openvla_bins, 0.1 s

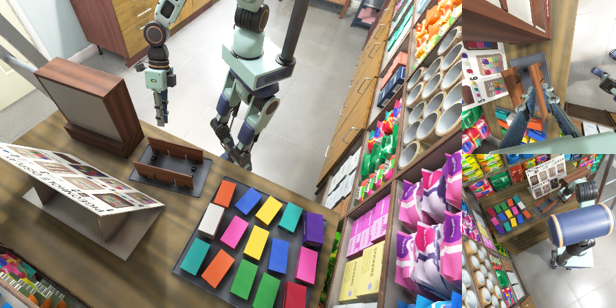R -248 -126 857, -10 83 54, 16 -53 83, 19. Base. Camera 1656, 7 -57 -82

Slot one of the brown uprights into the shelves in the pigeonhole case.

135 138 124 143 131 130 35 128 128 128
